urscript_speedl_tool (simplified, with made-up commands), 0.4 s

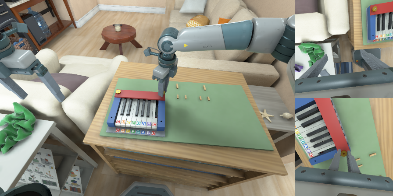R 76 487 444, 0 100 0, 57 0 82, 23. L -365 350 298, 0 100 0, 100 0 -9, 128. Base. Camera 586, 0 77 64, 100 0 0

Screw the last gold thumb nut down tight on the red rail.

right: speedl(in_tool([0.002, -0.001, 0.008, -0.02, 0.01, 0.02]), a=5)
right: rq_move(254)
left: speedl(in_tool([0.000, 0.000, 0.000, 0.00, 0.00, 0.00]), a=5)
left: rq_move(0)
set_base([0.000, 0.000, 0.000])
